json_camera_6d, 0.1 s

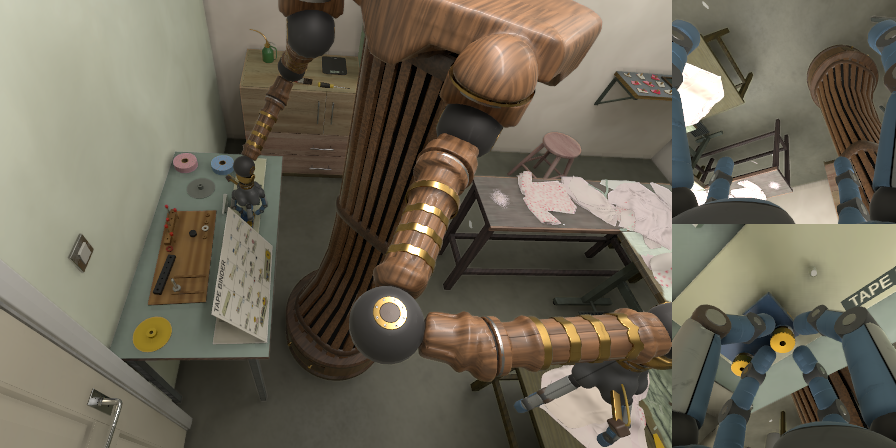R -379 -53 1624, -10 59 80, 98 -7 17, 35, tips 0 -27 178, 27 0 179, 0 28 179, -27 0 178. L 461 322 742, -10 60 79, -90 28 -32, 195, tips 0 110 179, 110 0 179, 0 -110 179, -110 0 179. Base. Camera 1339, 10 -60 -79
{"right": {"position": [-0.379, -0.053, 1.624], "rotation": [-0.161, -0.800, 0.577, 0.982, -0.073, 0.172], "gripper": 0.035, "thumb": [0.000, -0.027, 0.178], "index": [0.027, 0.000, 0.179], "middle": [0.000, 0.028, 0.179], "ring": [-0.027, 0.000, 0.178]}, "left": {"position": [0.461, 0.322, 0.742], "rotation": [0.414, 0.750, -0.515, -0.905, 0.279, -0.321], "gripper": 0.195, "thumb": [0.000, 0.110, 0.179], "index": [0.110, 0.000, 0.179], "middle": [0.000, -0.110, 0.179], "ring": [-0.110, 0.000, 0.179]}, "base": [0.000, 0.000, 0.000]}

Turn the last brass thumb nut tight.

{"right": {"position": [-0.379, -0.053, 1.623], "rotation": [-0.233, -0.789, 0.569, 0.968, -0.133, 0.213], "gripper": 0.035, "thumb": [0.000, -0.026, 0.178], "index": [0.026, 0.000, 0.179], "middle": [0.000, 0.028, 0.179], "ring": [-0.027, 0.000, 0.178]}, "left": {"position": [0.460, 0.321, 0.742], "rotation": [0.415, 0.749, -0.516, -0.905, 0.279, -0.321], "gripper": 0.195, "thumb": [0.000, 0.110, 0.179], "index": [0.110, 0.000, 0.179], "middle": [0.000, -0.110, 0.179], "ring": [-0.110, 0.000, 0.179]}, "base": [0.000, 0.000, 0.000]}
